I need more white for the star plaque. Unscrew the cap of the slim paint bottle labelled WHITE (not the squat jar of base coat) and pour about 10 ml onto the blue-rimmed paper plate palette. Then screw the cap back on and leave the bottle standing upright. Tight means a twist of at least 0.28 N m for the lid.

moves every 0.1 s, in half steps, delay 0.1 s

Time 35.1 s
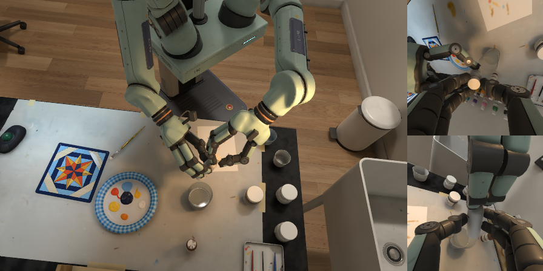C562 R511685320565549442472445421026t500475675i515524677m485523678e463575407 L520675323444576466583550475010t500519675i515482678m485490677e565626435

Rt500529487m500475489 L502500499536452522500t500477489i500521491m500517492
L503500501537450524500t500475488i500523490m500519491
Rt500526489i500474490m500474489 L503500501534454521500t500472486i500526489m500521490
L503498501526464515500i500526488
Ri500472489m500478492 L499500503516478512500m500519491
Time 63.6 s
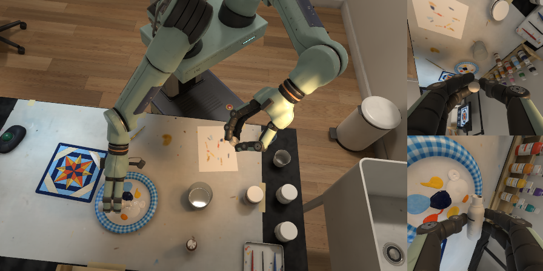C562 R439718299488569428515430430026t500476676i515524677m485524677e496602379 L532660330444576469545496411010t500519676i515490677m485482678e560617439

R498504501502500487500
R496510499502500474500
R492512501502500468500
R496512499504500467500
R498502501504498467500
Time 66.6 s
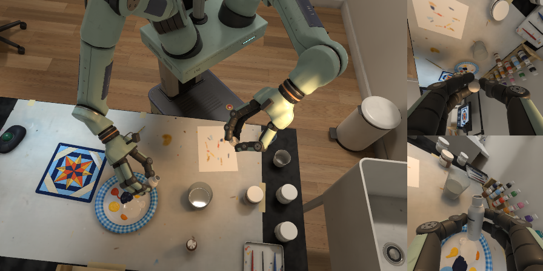C562 R472703313562550439469444423026t500476676i515524677m485524677e457590389 L532660330444576468545497411010t500519676i515490677m485482677e560616439

R593458523496492495500
R594456518497492497500
R593456516497492497500
R586460514499494496500
R577464511499496496500
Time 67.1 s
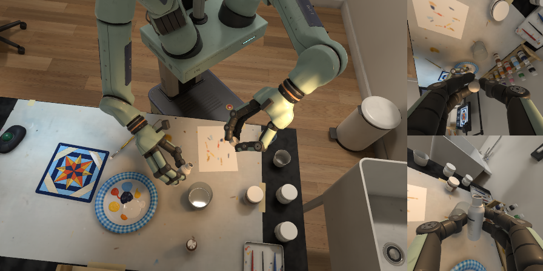C562 R497691318567546442472443423026t500476676i515524677m485524677e461581399 L532660329444576468545497411010t500519676i515490677m485482677e560616439

R566468508
R555472508497496499500
R542478506
R528484504
R517490501
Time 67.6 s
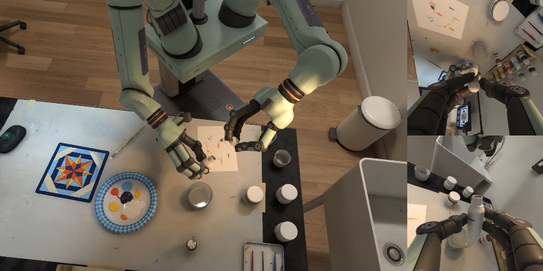C562 R510685320569545443473442423026t500476676i515524677m485524677e462577404 L532660329444576468545496411010t500519676i515490677m485482677e560616439

hold
hold
hold
hold
hold
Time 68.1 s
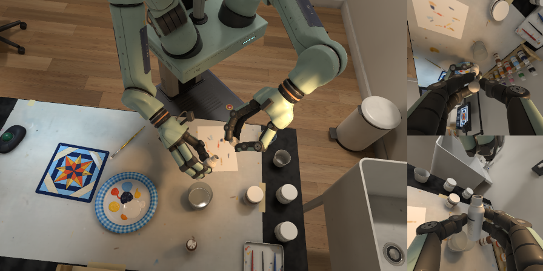C562 R511684320569545443473442423026t500476676i515524677m485524677e462576405 L532660329444576468546496411010t500519676i515490677m485482677e560616439

hold
hold
hold
hold
L491510499499500498500
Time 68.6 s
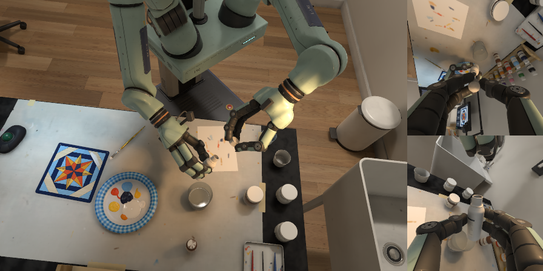C562 R511684320569545443473442423026t500476676i515524677m485524677e462576404 L532660329444576468546496411010t500519676i515490677m485482677e560616439

L482522495497498497500
L470534491497496497500
L467540489496494495500
L469540489496494495500
L475532489t500479491i500511495m500523489
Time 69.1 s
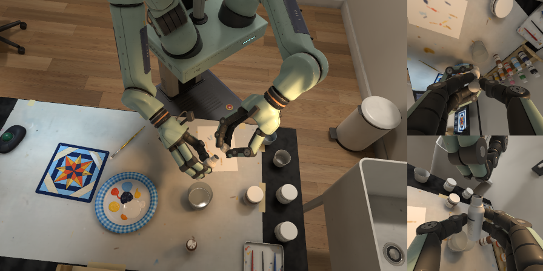C562 R511684320569545443473442423026t500476676i515524677m485524677e462576404 L525668327448577464548492413010t500519676i515490677m485482677e552615440

L482526489t500480491i500510495
L487520492t500481492i500509496m500522490
L489516493
L492512494
L494510494
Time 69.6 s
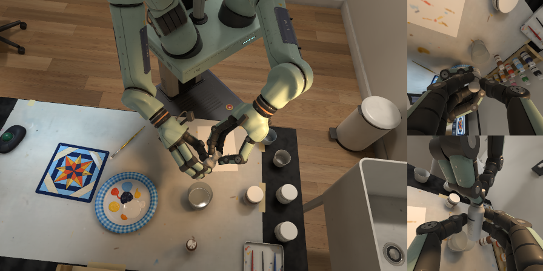C562 R511684320569545443473442423026t500476676i515524677m485524677e462576404 L521674325448577464549492413010t500519676i515490677m485482677e551619439

L494508495
L495506497
R501498502 L497504499t500479491i500510496m500523489
Lt500476489i500512495m500525488
L498504501497502499500t500473487i500515493m500527486
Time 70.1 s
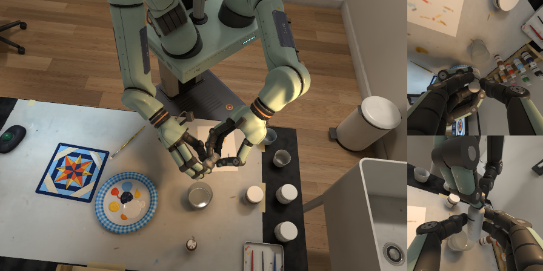C562 R511685320569545443473443423026t500476676i515524677m485524678e462577404 L520675324448577464549492413010t500519676i515490677m485483677e551621438

L497504499487516492500t500472486i500516493m500528486
L499502498476534485500
L499502498465552476500
L499502496459564469500
L497502497454568467500
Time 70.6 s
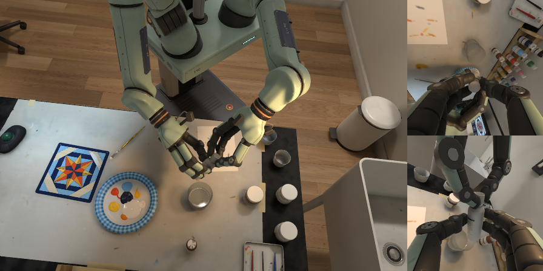C562 R511685320569545443473442423026t500476676i515524677m485524677e462577404 L520675324448577464513465407009t500519676i515491677m485483677e552621438

L497502497454568466500
L497502499454568467500
L497502497454570466500
L497502497454570467500
L497502499454570468500
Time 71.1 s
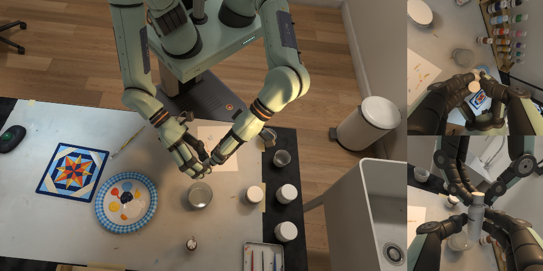C562 R510685320569545443473443423026t500476676i515524678m485524677e462577404 L520675323448578464447438443009t500519676i515491677m485483677e555621437

L496500499452570469500
L496500499452570467500
L496500499454568467500
L496502499454568466500
L496502501454570466500
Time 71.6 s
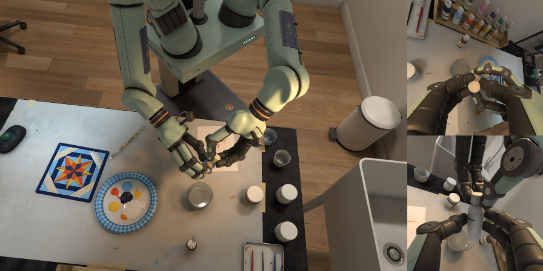C562 R510685320569545443473443423026t500476676i515524678m485524677e462577404 L519674323448577463415450514009t500519676i515491677m485483677e557620437

L496502501454570467500
L496502501454570467500
L496502501454570467500
L498504501454570467500
L499504503454570468500
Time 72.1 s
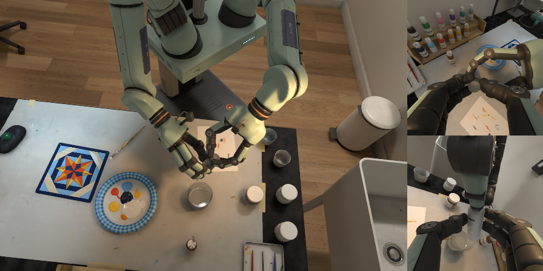C562 R510685320569545443473443423026t500476676i515524678m485524677e462577404 L518674323448577464437494577009t500519676i515491677m485483677e560620438

L499504503454568468500
L499504503452568467500
L497502503452570467500
L499504503454570466500e504502499
L500504500454570466500
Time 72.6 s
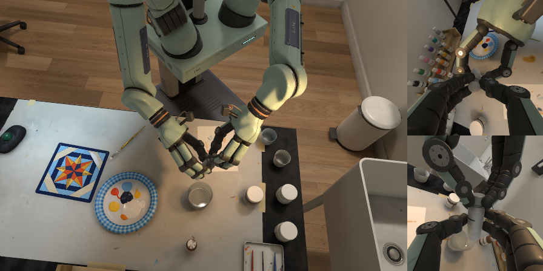C562 R511685320569545443473443423026t500476676i515524678m485524678e462577404 L518675324448577463499542591009t500519676i515491677m485483677e563618438

L498504501454570467500
L501504502452570467500
L501504502454566468500
L500504500462558472500
L497502499475538481500
